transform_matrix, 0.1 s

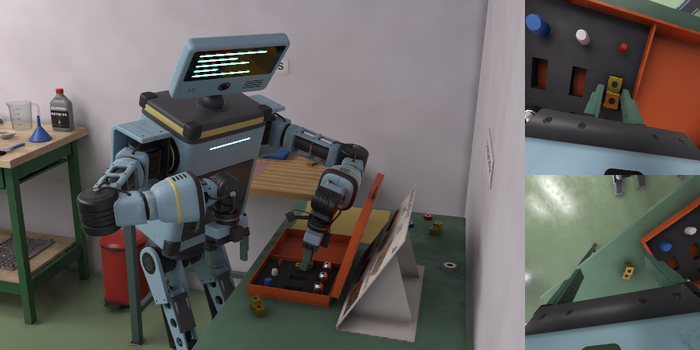R 378 -258 1007, -1 0 -100, 0 100 0, 110. L 415 24 917, -24 -11 -96, -43 90 0, 31. Base. Camera 1430 -1284 1739, -64 70 -32, 74 67 0
right matrix: -1.000 0.000 -0.005 0.378 0.000 1.000 0.002 -0.258 0.005 0.002 -1.000 1.007; gripper: 0.110
left matrix: -0.872 -0.426 -0.240 0.415 -0.411 0.905 -0.112 0.024 0.265 0.001 -0.964 0.917; gripper: 0.031
base: 0.000 0.000 0.000

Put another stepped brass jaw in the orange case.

left matrix: -0.872 -0.426 -0.241 0.415 -0.411 0.905 -0.112 0.024 0.266 0.001 -0.964 0.925; gripper: 0.037
